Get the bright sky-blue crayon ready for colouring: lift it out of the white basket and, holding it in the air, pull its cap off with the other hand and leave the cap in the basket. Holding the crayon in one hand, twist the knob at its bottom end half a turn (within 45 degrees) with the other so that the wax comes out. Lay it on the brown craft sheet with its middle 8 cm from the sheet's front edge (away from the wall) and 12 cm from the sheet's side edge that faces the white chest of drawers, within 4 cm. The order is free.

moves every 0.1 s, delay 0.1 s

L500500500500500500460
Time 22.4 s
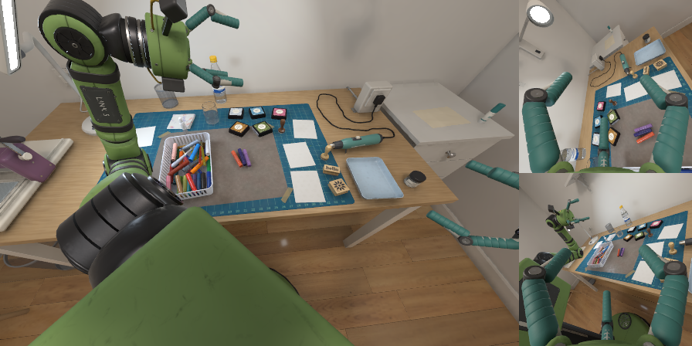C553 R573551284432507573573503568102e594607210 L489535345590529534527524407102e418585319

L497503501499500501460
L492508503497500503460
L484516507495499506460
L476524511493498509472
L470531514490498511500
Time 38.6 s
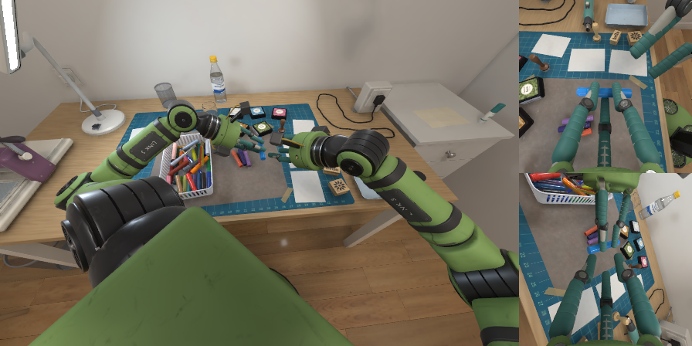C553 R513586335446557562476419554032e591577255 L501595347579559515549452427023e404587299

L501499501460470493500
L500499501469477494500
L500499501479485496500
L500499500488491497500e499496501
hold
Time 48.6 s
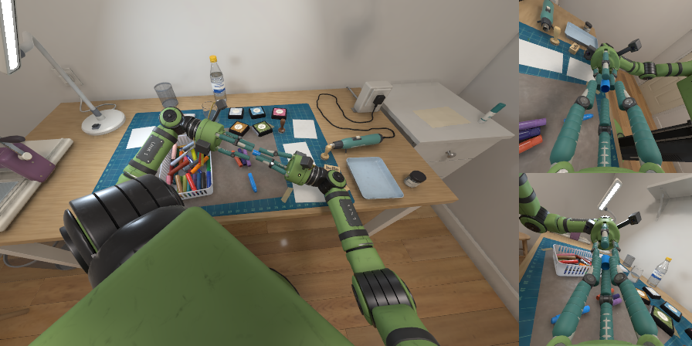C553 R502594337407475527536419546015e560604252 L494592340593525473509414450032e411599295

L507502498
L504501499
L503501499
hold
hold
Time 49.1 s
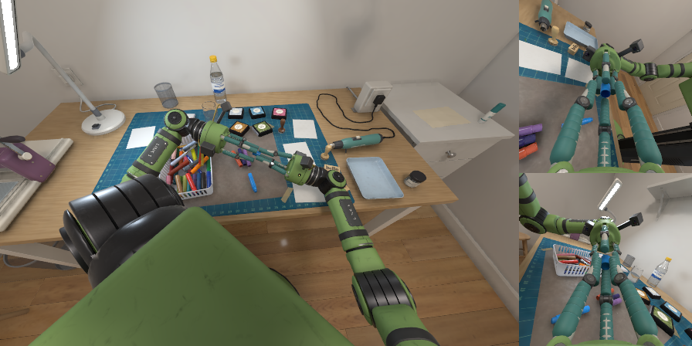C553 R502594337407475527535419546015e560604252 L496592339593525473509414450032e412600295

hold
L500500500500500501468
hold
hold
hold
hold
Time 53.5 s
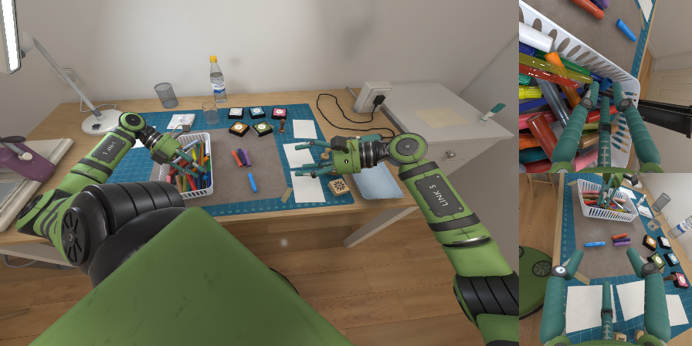C553 R530593329415546525478426563072e594582249 L447617342573564476559423476025e397583286

L497464502500500499540
L498456503499501498540
L500453504498501495540
L503456505498500495526
R500500500 L504464504498500495500
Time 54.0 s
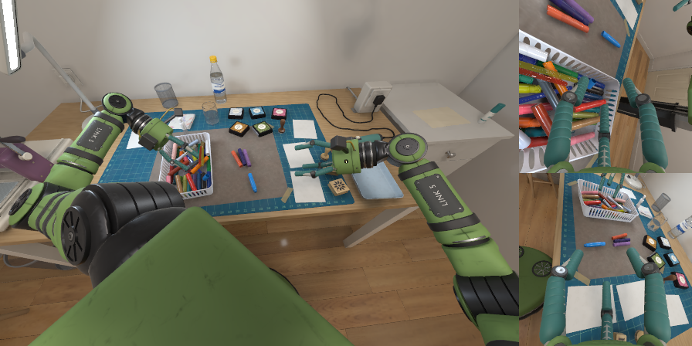C553 R530593329415546525478426563072e594582249 L446599343575561475557421476071e396579290

L504475503498500496500
L503484502
hold
L501497501
hold
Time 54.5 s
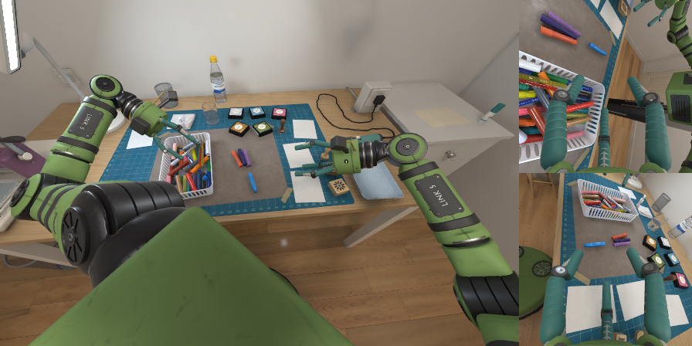C553 R530593329415546525478426563072e594582249 L448590344577558474553418478072e396577293

hold
hold
hold
hold
hold
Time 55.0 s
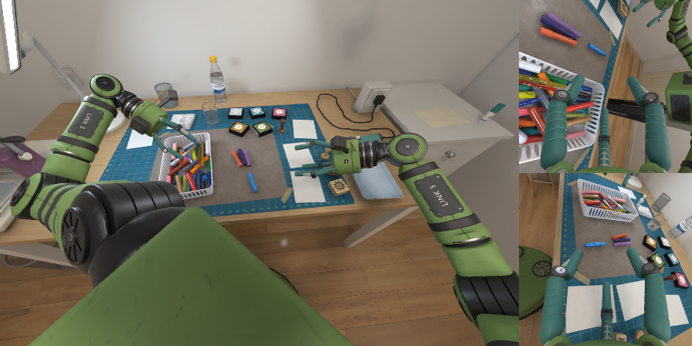C553 R530593329415546525478426563072e594582249 L448590344577558474553418478072e396577293

hold
hold
hold
hold
hold
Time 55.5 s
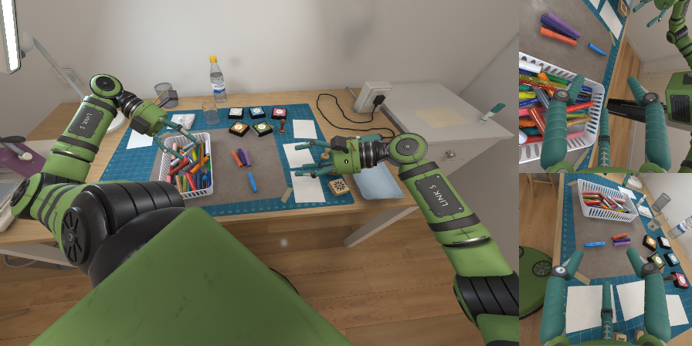C553 R530593329415546525478426563072e594582249 L448590345577558474553418478072e396577293

done
